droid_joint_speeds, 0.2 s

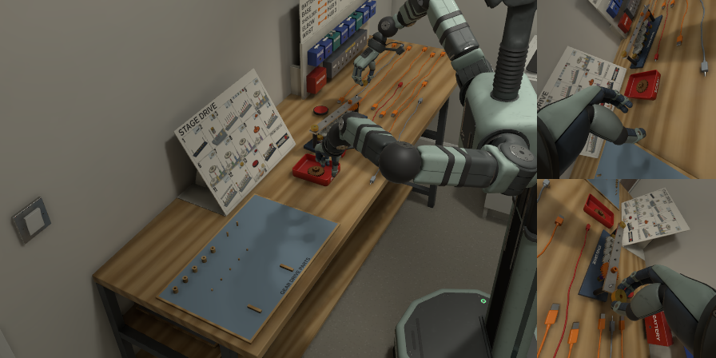R joints 150 40 -60 89 -57 -32 -60, 378 -536 137, -1 0 -100, 87 49 -1, 18, tips 14 23 104, 20 54 106, 6 54 105, -8 36 47. L joints 110 24 73 100 42 -6 -71, 496 -24 139, 0 0 -100, -45 89 0, 40, tips 13 -13 105, 20 -65 105, 6 -66 106, -9 -34 55. Torso joints 743. Base. Camera 479 1378 1203, 11 -78 -62, -99 -9 -7

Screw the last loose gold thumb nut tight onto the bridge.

[-0.35, 0.57, 0.67, -1.16, -0.59, -1.34, -0.40, 0.96, 0.000, 0.000, 0.000, 0.000, 0.000, 0.000, 0.000, 0.000, 0.000, 0.000, 0.000, 0.000, 0.00, 0.00, 0.00, 0.00, 0.00, 0.00, 0.00, 0.50, 0.000, 0.000, 0.000, 0.000, 0.000, 0.000, 0.000, 0.000, 0.000, 0.000, 0.000, 0.000, 0.000, 0.000, 0.000, 0.00]
